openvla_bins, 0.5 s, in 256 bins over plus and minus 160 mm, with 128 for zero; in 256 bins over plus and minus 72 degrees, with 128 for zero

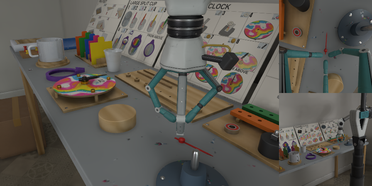R 85 82 476, 4 90 44, -94 18 -29, 19, tips 0 -16 167, 14 8 167, -14 9 167. Camera 284, 0 -92 -39

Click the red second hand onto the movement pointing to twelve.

128 136 131 127 129 129 27 128 128 128 128 128 128 128 128 128
